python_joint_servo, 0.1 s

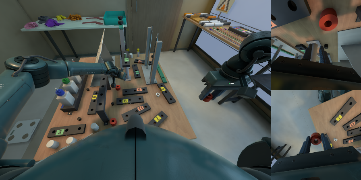R joints 130 75 -126 130 -80 86 -129, 336 -300 231, 1 0 -100, -1 100 0, 35. L joints 83 23 -112 71 -112 34 -140, 640 95 54, 51 -24 -83, 42 91 0, 25. Torso joints 385. Base. Head 0 50. Camera 106 0 548, 64 0 -77, 0 -100 0
right.servo_j([2.270, 1.301, -2.191, 2.263, -1.401, 1.500, -2.249])
right.gripper.move(0.035)
left.servo_j([1.447, 0.402, -1.960, 1.233, -1.947, 0.602, -2.450])
left.gripper.move(0.025)
torso.move(0.385)
base.move(0.000, 0.000, 0.000)
head.move(0.001, 0.873)

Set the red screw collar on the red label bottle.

right.gripper.move(0.000)
left.servo_j([1.436, 0.366, -1.945, 1.134, -1.853, 0.625, -2.533])
head.move(0.001, 0.872)
